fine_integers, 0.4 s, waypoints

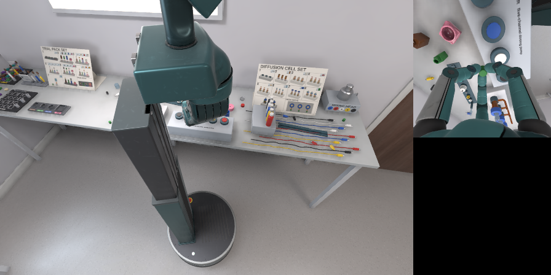R 48 493 169, 0 0 -100, -93 -37 0, 10, tips 0 -11 152, 12 7 151, -12 7 152. Base. Camera 38 -427 986, 5 62 -79, 99 -12 -3
4759,49253,16898,25976,-17651,-26,990,0,-1147,15166,1230,710,15147,-1219,704,15152,0,0,0

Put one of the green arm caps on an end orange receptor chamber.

4787,49299,16880,25971,-17649,-23,0,0,95,14531,-570,-190,14047,667,-188,14071,-12160,372,-608
